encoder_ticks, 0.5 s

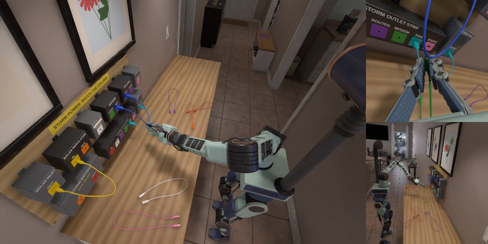R joints -62 58 -58 124 -143 29 -19, 646 -31 219, 84 -45 -30, -11 -70 71, 10. Torso joints 442. Base. Camera 335 625 992, 13 -69 -71, -97 -25 7
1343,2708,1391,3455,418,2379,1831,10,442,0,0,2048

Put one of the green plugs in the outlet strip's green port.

1452,2779,1451,3264,367,2306,1818,0,443,0,0,2048
